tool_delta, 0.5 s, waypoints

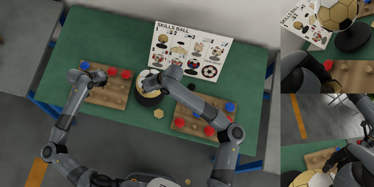R 52 1302 478, 2 95 30, -96 11 -28, 22, tips 17 20 123, 26 73 125, 6 44 75, -13 40 67. L -207 1406 538, -1 100 1, -84 -1 -54, 0, tips 17 -40 123, 24 -54 125, 6 -56 125, -14 -42 56. Base. Camera 2334, 0 95 33, 100 0 0

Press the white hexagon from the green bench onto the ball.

R503494483500499500501t499499501i500500500m500500500r500500499 L500500500500500500501t501492498i500506498m500502499r500500500 B500500500
